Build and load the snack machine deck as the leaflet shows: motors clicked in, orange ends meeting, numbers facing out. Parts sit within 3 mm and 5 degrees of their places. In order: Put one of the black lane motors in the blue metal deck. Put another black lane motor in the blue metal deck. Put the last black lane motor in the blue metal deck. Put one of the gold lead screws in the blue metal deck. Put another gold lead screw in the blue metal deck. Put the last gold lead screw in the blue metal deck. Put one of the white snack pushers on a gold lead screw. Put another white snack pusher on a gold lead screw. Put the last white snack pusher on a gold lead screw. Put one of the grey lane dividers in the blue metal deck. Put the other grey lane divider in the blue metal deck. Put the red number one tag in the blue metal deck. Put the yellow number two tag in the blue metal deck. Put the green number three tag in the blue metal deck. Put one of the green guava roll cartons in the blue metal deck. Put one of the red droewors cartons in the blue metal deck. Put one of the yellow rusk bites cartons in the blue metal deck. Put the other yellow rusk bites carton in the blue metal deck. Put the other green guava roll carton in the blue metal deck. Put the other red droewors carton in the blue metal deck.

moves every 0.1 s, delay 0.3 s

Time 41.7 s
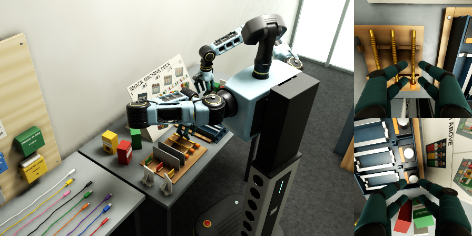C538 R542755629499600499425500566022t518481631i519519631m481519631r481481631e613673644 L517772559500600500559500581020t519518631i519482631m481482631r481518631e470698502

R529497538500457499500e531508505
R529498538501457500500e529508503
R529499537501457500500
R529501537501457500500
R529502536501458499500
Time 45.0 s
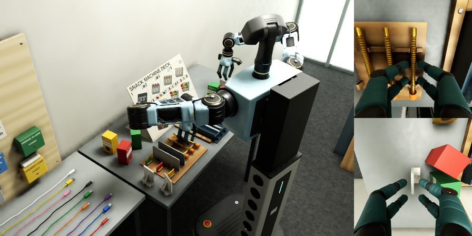C538 R573758670500600500441500419022t518481631i519519631m481519631r481481631e644683648 L518781559500600499559501581012t519514631i519486631m481485631r481514631e470702504

Lt500499500i500501500m500504500r500495500
Lt500498499i500503499m500502499r500497499
Lt500494497i500510496m500508497r500492496
Lt500490495i500516492m500514493r500486492
Lt500489495i500517492m500516493r500484492
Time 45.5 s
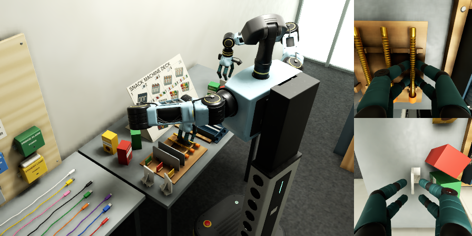C538 R573758670500600500441500419022t518481631i519519631m481519631r481481631e644683648 L518781559500600500559500581005t519510632i519488632m481489631r481510632e470702504

L500496500
L500490500
L500484502500504500500t500499502i500500502m500495502r500505502
L499479506500510500500e498487502
L497478512500520500500i500502502e498484508
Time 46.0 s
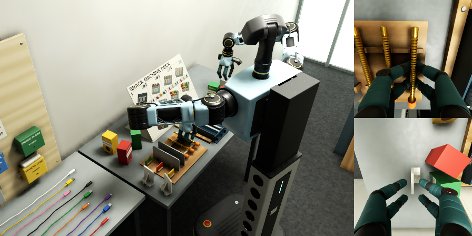C538 R573758670500600500441500419022t518481631i519519631m481519631r481481631e644683648 L518781559500600500559500581000t519505629i519495629m481494629r481504629e470702504

L495479519500529500500t500498498i500504498m500504499r500496499
L495483523500537500500t500494496i500510494m500512495r500489495
L495485525500541500500t500491494i500515491m500517492r500484492
L497488524500543500500r500486493
L498490522500544500500t500492496m500512494
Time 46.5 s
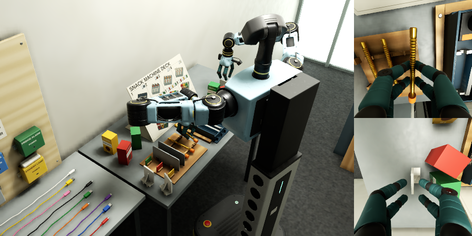C538 R573758670500600500441500419022t518481631i519519631m481519631r481481631e644683648 L517773563500600500574500568000t519506632i519493632m481490631r481508630e470697506

L500491521501545500500
L502492519501545500500
L504493517501545500500e504493520
L506494516500544500500
L507495514500544500500
